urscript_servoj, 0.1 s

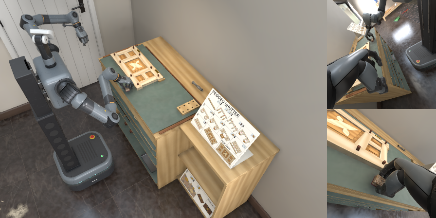R joints 31 36 -57 125 8 -101 82, 490 -66 877, 2 0 -100, 97 -23 2, 24, tips 16 26 124, 25 67 125, 6 67 124, -14 43 56. L joints 67 123 -93 99 -30 76 71, 368 452 1004, 0 0 -100, -17 99 0, 20, tips 17 -21 107, 26 -72 109, 6 -44 75, -13 -40 67. Torso joints 627. Base. Camera -17 -1422 2294, 34 55 -76, 85 -52 0
servoj([0.5361, 0.6363, -0.9877, 2.1865, 0.1423, -1.7585, 1.4262]) # right
rq_move(191) # right
set_thumb([0.016, 0.026, 0.124]) # right
set_index([0.025, 0.067, 0.125]) # right
set_middle([0.006, 0.067, 0.124]) # right
set_ring([-0.014, 0.043, 0.056]) # right
servoj([1.1644, 2.1540, -1.6290, 1.7262, -0.5304, 1.3183, 1.2422]) # left
rq_move(201) # left
set_thumb([0.017, -0.021, 0.107]) # left
set_index([0.026, -0.072, 0.109]) # left
set_middle([0.006, -0.044, 0.075]) # left
set_ring([-0.013, -0.040, 0.067]) # left
set_torso([0.627])
set_base([0.000, 0.000, 0.0000])

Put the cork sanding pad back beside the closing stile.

servoj([0.5203, 0.6348, -1.0011, 2.1630, 0.1308, -1.7311, 1.4300]) # right
rq_move(231) # right
set_thumb([0.019, 0.052, 0.115]) # right
set_index([0.024, 0.054, 0.121]) # right
set_middle([0.006, 0.053, 0.119]) # right
set_ring([-0.013, 0.043, 0.056]) # right
servoj([1.1645, 2.1552, -1.6289, 1.7277, -0.5308, 1.3178, 1.2424]) # left
rq_move(202) # left
set_index([0.026, -0.071, 0.109]) # left
set_middle([0.006, -0.043, 0.074]) # left
set_ring([-0.013, -0.041, 0.067]) # left
set_base([0.000, 0.000, 0.0002])
